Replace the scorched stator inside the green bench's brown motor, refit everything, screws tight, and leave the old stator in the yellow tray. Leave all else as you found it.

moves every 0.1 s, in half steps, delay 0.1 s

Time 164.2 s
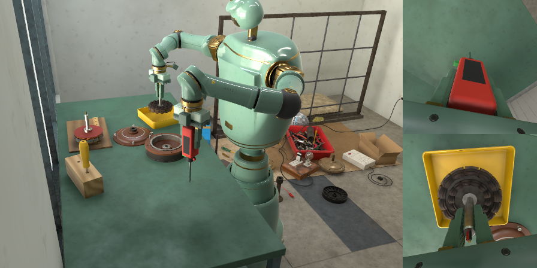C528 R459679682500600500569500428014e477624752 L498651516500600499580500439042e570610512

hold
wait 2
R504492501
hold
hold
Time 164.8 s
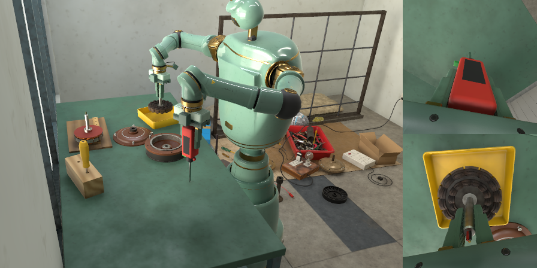C528 R459679682500600500569500428014e477624752 L498651516500600499580500439042e570610512

R503490500
hold
R503494500
R503506500
R503520502
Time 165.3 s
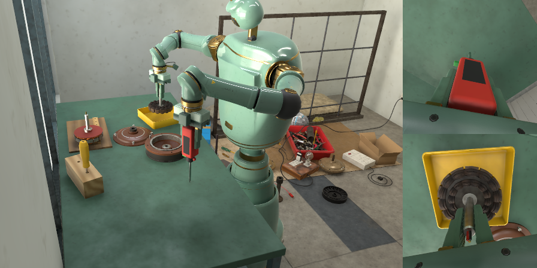C528 R459680681500600500569500428014e477624752 L498651516500600499580500439042e570610512

R503526502
R503524502
R504516501
R504508501
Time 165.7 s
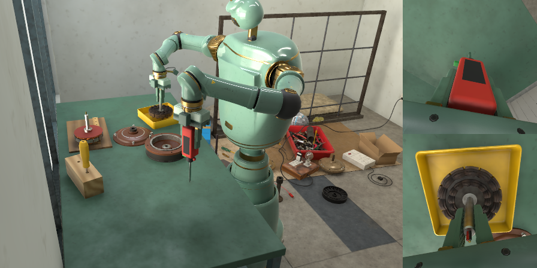C528 R459686682500600499569500428014e478625752 L498651516500600499580500439042e570610512

R503504500
R502510501502500501536
hold
hold
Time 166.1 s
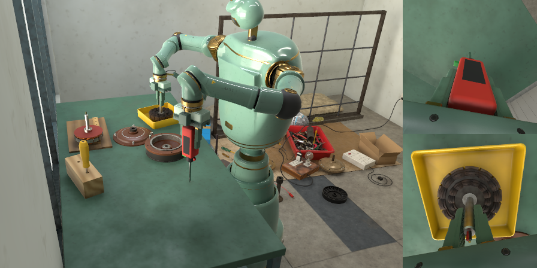C528 R459689681499600500569501428029e477626751 L498651516500600499580500439042e570610512

R502500501
hold
hold
hold
R502478501
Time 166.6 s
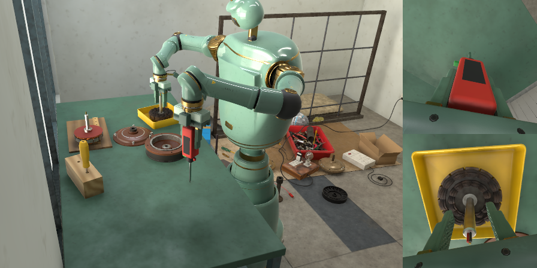C528 R459689681499600500569501428050e477626751 L498651516500600499580500439042e570610512

R500456500
R495440496
R488436486497500500500
R461454462492502507500
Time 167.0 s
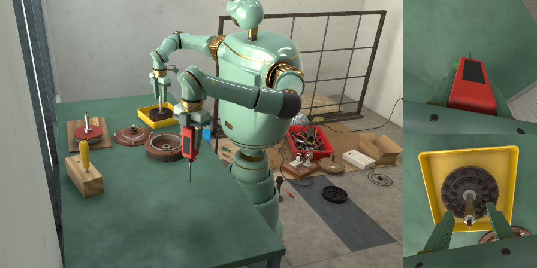C528 R459681681499600500569501428050e477625751 L498651516500600499580500439042e570610512

R436482442489504511503
R425496431489504514500
R420498427488504516500
R421500426486506517500
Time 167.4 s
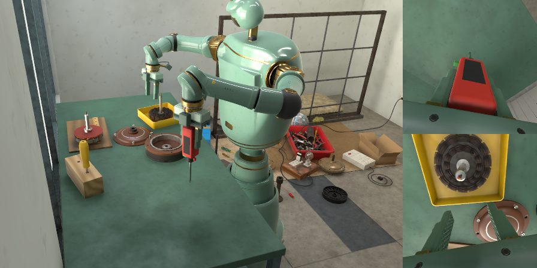C528 R447675670493600494568500426053e470627743 L498651516500600499580500439042e570610512

R421500426486506517500
R420500427486504517500
R420500427485504516504
R421500428485504516500
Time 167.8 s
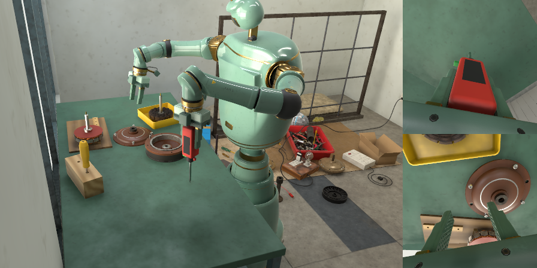C528 R430675655481597485565501424053e462633731 L498651516500600499580500439042e570610512

R423500430486504517505
R421500428486506517500
R420500427486506517500
R423500430486504517500
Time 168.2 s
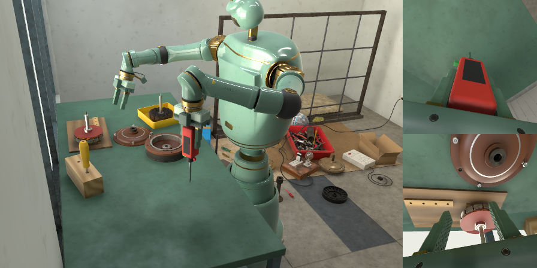C528 R413675639470593477562500422058e457637717 L498651516500600499580500439042e570610512

R428500433488504516500
R443500450490504513500
R459498465493502512500
R479498481
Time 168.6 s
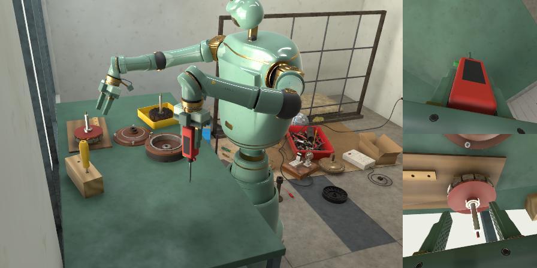C528 R398675625461587470560500420058e455640703 L498651516500600499580500439042e570610512

hold
R499500502499502502500
R500500503
hold
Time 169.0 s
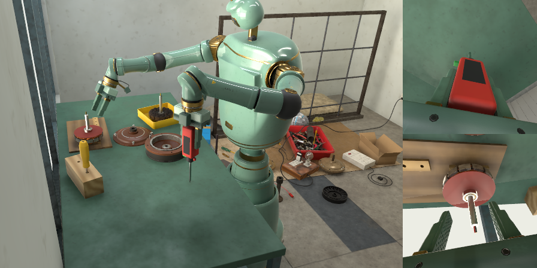C528 R395675623458585469560500420058e455640700 L498651516500600499580500439042e570610512

R498500499500500500497
R487502490
R475506480500498500491
R462512470
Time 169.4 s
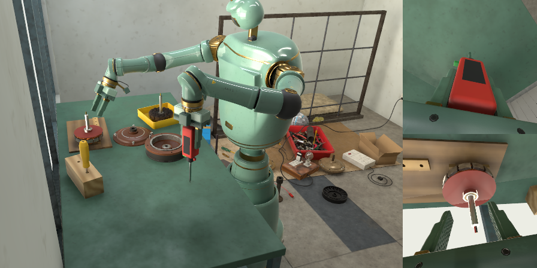C528 R393675622458585469559500420055e455640699 L498651516500600499580500439042e570610512

R457520467499500502493
R465530473
R476536482499500502493
R486532489
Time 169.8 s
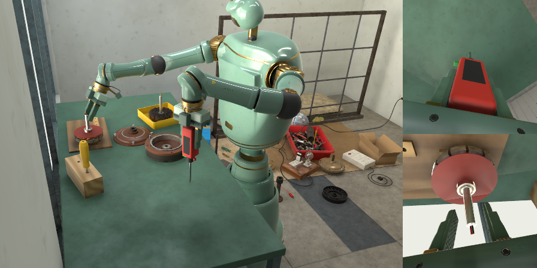C528 R385680615458585469560500420039e455640687 L498651515500600499580500439042e570610512

R491522493
R494512498
hold
hold
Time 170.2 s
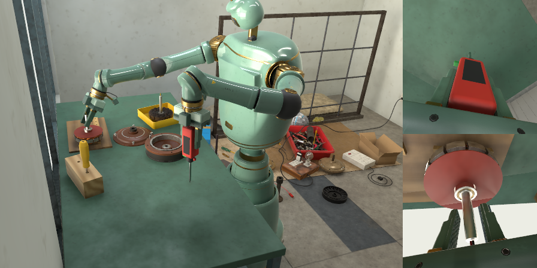C528 R382685613458585469560500420032e456641683 L498651516500600499580500439042e570610512

R502498501500500500468
R502498501
hold
hold
hold
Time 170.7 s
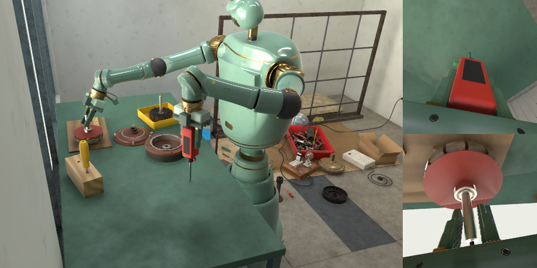C528 R382685614458585469560500420014e456641683 L498651516500600499580500439042e570610512

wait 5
R500498500
hold
hold
hold
R500486500
R500476500
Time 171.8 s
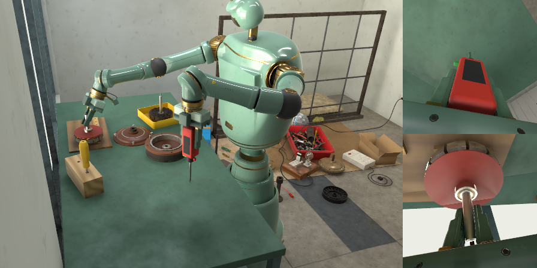C528 R382685614457585469560501420014e456641683 L498651516500600499580500439042e570610512

R500460500
R506448499
R520432500e491476518
R535434497e490480525
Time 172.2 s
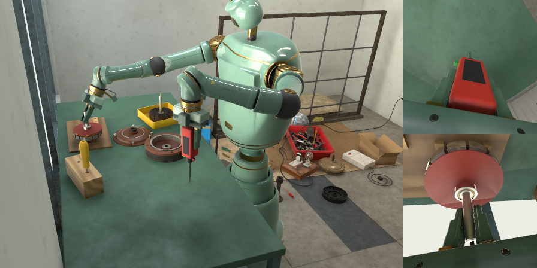C528 R382680613458585469560500420014e455639683 L498651515500600500580500439042e570610512

R557450492e494494533
R580474489e499508537
R591484487e501512534
R592486486e502508527
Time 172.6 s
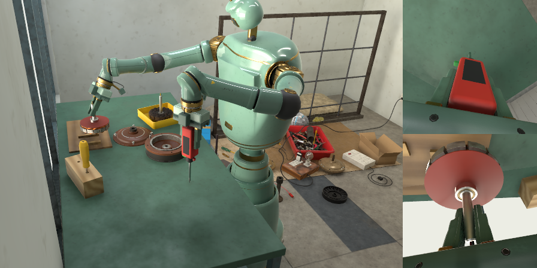C528 R393672612458585469560500420014e454638689 L498651515500600500580500439042e570610512

R594486484e501506521
R592486486e500504513
R592486486499498502500e499502507
R592486486e500500503
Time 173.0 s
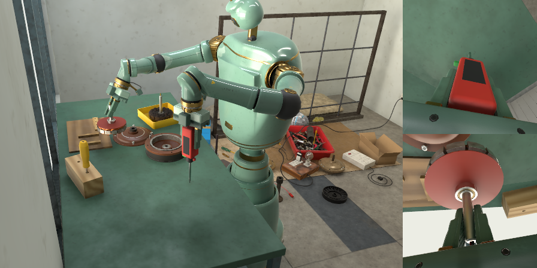C528 R413671609459585469560500420014e454640694 L498651516500600500580500439042e570610512

R595486485e499498494
R595486485e500496487
R592490486502498501500e499496482
R595490485e500496477
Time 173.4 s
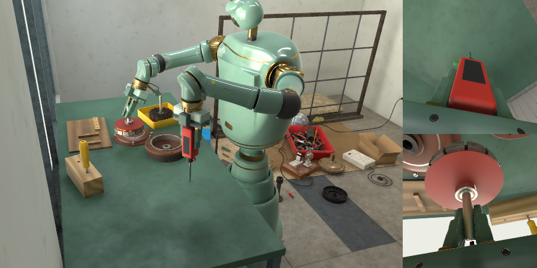C528 R432670606459585468560500420014e454640693 L498651516500600500580500439042e570610512

R595494485e500496474
R594498484e500494467
R595502485499500502500e502498461
R591502485e505498458
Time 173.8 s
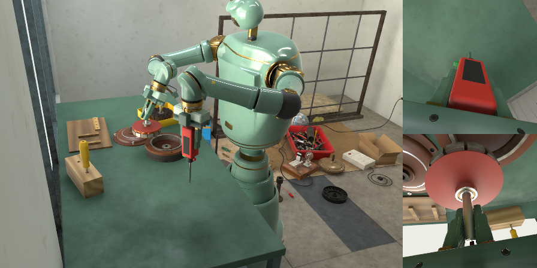C528 R452671602459586469561500421014e455639687 L498651516500600499580500439042e570610512

R575502488e504496462
R557500492e503494470
R531496499e501496486
Re499496494
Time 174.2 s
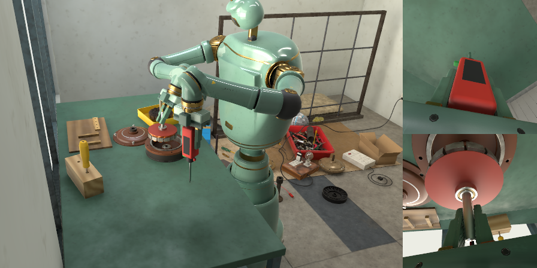C528 R467673600458585468561500420014e456639679 L498651515500600500580500439042e570610512

R503492502
hold
hold
R506494502
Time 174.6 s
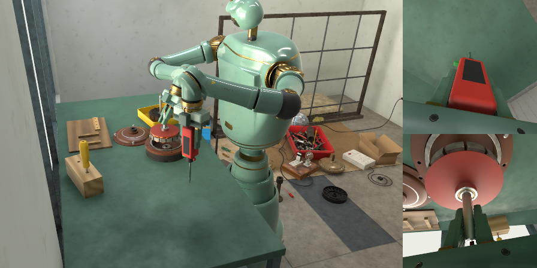C528 R468673599459585468561500421014e456640678 L498651516500600500580500439042e570610512

R508500503
R510502503
R510502503
R508502503
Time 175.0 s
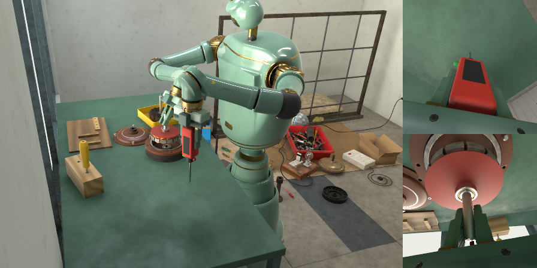C528 R469675600459585468561500421014e456640678 L498651515500600500580500439042e570610512

R506502502
R505502504
R505502504
R505504504
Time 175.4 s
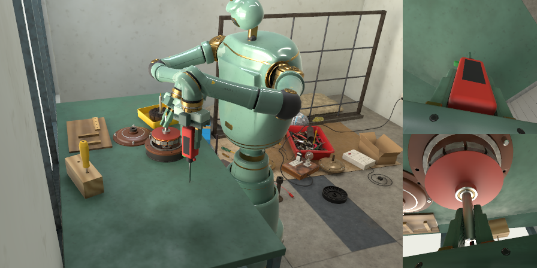C528 R470677600459585468561500421014e457642678 L498651515500600500580500439042e570610512

R503504502
R503502502
R503502502
R503502502
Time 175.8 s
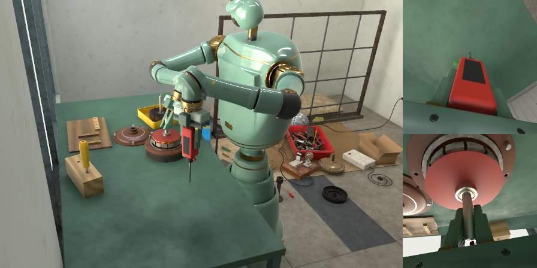C528 R470680600459585468561500421014e457644679 L498651515500600500580500439042e570610512

R503504502
R503502502
R505502504
R503504502
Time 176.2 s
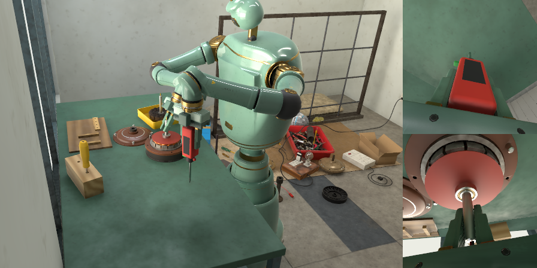C528 R470682599459585468561500421014e458646679 L498651515500600500580500439042e570610512

R503504502
R503492502
R503486502
hold
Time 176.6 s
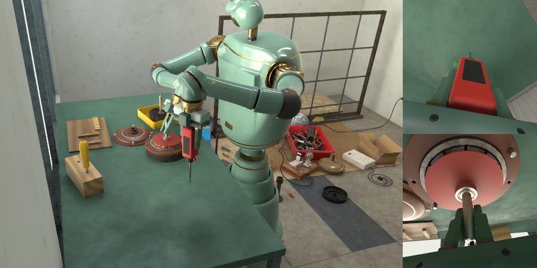C528 R470684600459585468561500421014e458647679 L498651515500600500580500439042e570610512

hold
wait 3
R500494503
R502500504
R502504504
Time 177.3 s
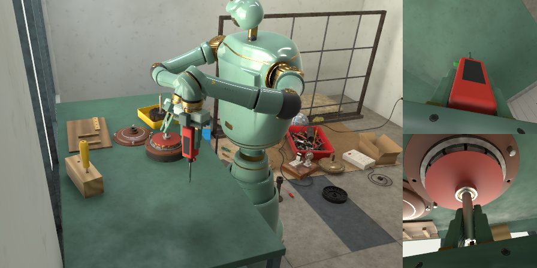C528 R470684600459585468561500421014e458646679 L498651515500600500580500439042e570610512

R502504504
R500502503
R500504503
R500506503
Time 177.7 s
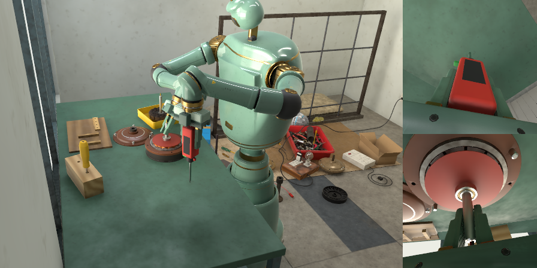C528 R470685600459585468561499421014e458648680 L498651516500600499580500439042e570610512

R502492501
hold
hold
hold
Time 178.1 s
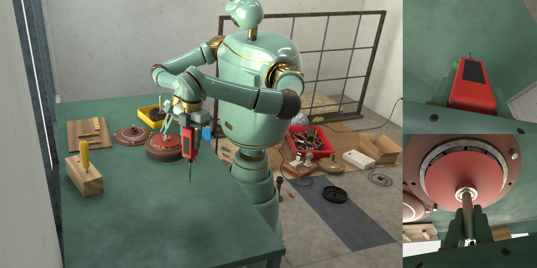C528 R470685600459586468561500421014e458647680 L498651515500600500580500439042e570610512

hold
hold
R500500503502500501536
hold
hold
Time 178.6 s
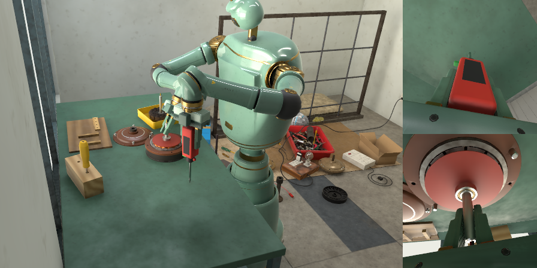C528 R470685600459586468561500421016e458648680 L498651516500600499580500439042e570610512

R502500501
R503496502499500502504
R511480509
R519462515500500500507
